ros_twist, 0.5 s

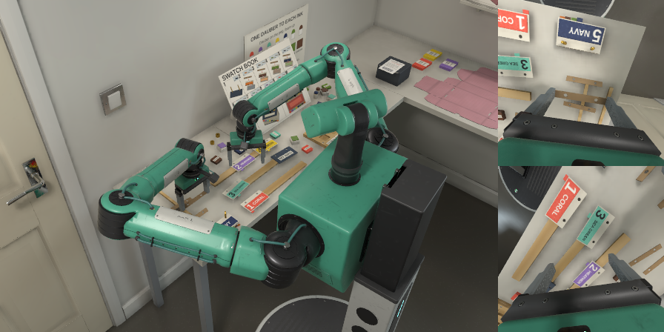R 503 -174 897, -1 1 -100, 72 69 0, 105. L 534 72 888, 1 -1 -100, 10 99 -1, 99. Base. Camera -286 839 2055, 45 -58 -68, -79 -61 0

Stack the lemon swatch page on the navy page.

right_twist: {linear: {x: 0.070, y: -0.226, z: -0.031}, angular: {x: 0.01, y: 0.00, z: 0.73}}
right_gripper: {position: 0.105}
left_twist: {linear: {x: -0.148, y: -0.024, z: -0.032}, angular: {x: 0.01, y: 0.02, z: -0.02}}
left_gripper: {position: 0.096}
cmd_vel: {linear: {x: 0.000, y: 0.000}, angular: {z: 0.000}}
